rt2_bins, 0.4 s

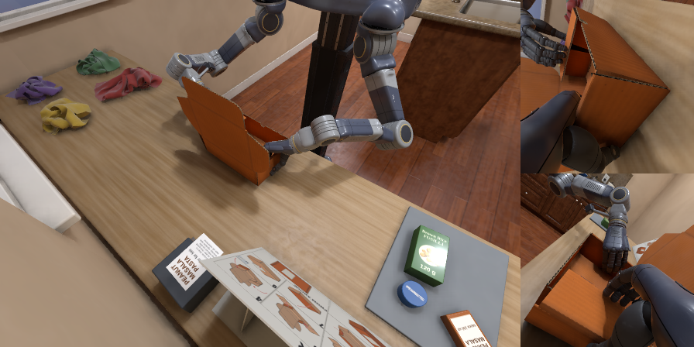R 482 -116 82, 2 33 -94, 6 94 33, 65, tips 14 0 124, 21 80 125, 4 80 125, -13 81 122, -28 83 109. L 519 115 18, 51 -7 -86, 5 100 -6, 3, tips 14 -31 124, 20 -49 123, 5 -50 123, -12 -51 122, -27 -52 109. Base. Camera 922 411 638, -47 -39 -79, -61 79 -2

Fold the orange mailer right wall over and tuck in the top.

0 128 127 128 126 128 127 242 131 169 121 128 108 124 128 118 126 128 123 128 128 123 128 128 128 128 128 128 128 255 128 128 128 128 128 128 128 128 128 128 128 128 128 128 128 128 128 128
